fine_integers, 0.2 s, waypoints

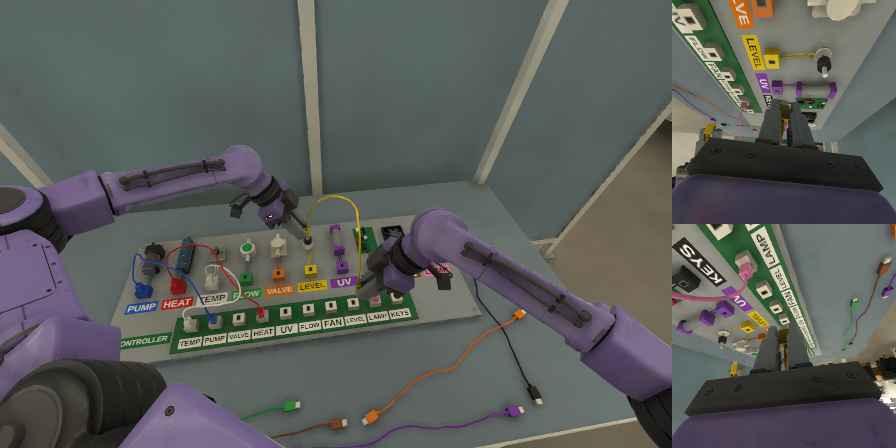R 435 126 150, -19 46 -86, -93 -38 0, 15. L 515 323 150, 19 -46 -87, 93 37 0, 15. Base. Camera 122 35 691, 61 30 -73, 45 -89 0
43470,12622,14997,-23077,15573,6262,1484,51508,32323,14960,15026,22209,-4013,1480,0,0,0

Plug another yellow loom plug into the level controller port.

45414,13915,10424,-24404,13897,6568,0,49538,31107,10380,13175,23183,-3518,0,-2,0,-2
